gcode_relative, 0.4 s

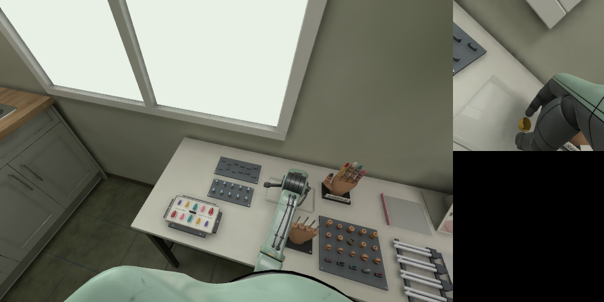R 640 145 44, 9 -16 -98, 94 33 4, 20, tips 19 29 148, 20 83 150, 8 53 90, -13 49 80. Base. Head 41 49. Camera 89 52 847, 50 44 -75, 66 -75 0

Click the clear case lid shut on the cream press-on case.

G91 G1 X0.0 Y-0.1 Z-0.4 A0.0 B0.0 C0.0 S12.2
M100 (thumb) 0.1 4.9 0.0
M100 (index) 1.7 -6.3 -0.2
